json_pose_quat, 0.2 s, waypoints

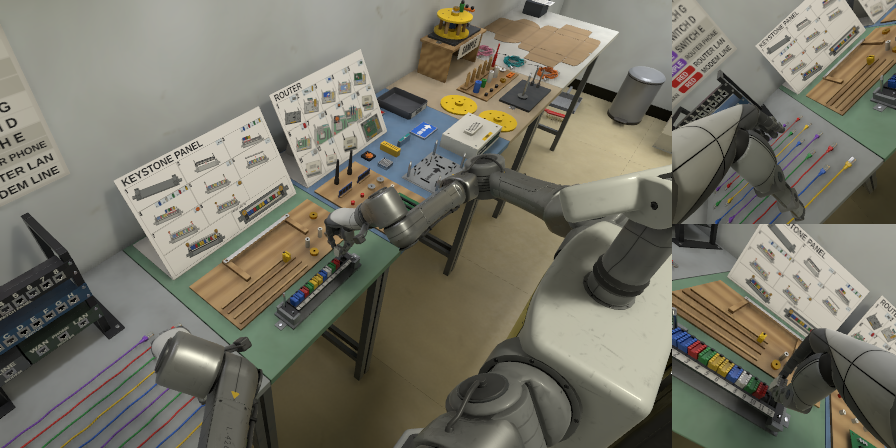R 599 -90 103, 1 0 -100, 100 1 1, 6, tips 16 35 134, 17 65 136, 7 48 68, -11 46 60. L 562 397 192, -1 0 -100, -98 21 0, 104, tips 9 10 133, 25 -112 135, 6 -113 135, -11 -113 131. Base. Camera 122 562 995, 42 -57 -71, -77 -64 5
{"right": {"position": [0.599, -0.090, 0.103], "rotation": [0.004, 0.704, 0.710, 0.004], "gripper": 0.006, "thumb": [0.016, 0.035, 0.134], "index": [0.017, 0.065, 0.136], "middle": [0.007, 0.048, 0.068], "ring": [-0.011, 0.046, 0.060]}, "left": {"position": [0.562, 0.397, 0.192], "rotation": [0.003, 0.630, -0.776, -0.001], "gripper": 0.104, "thumb": [0.009, 0.010, 0.133], "index": [0.025, -0.112, 0.135], "middle": [0.006, -0.113, 0.135], "ring": [-0.011, -0.113, 0.131]}, "base": [0.000, 0.000, 0.000]}

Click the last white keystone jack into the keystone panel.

{"right": {"position": [0.596, -0.095, 0.094], "rotation": [0.003, 0.704, 0.710, 0.001], "gripper": 0.000, "thumb": [0.020, 0.067, 0.120], "index": [0.024, 0.032, 0.120], "ring": [-0.011, 0.046, 0.061]}, "left": {"position": [0.562, 0.397, 0.191], "rotation": [0.002, 0.630, -0.776, -0.001]}}
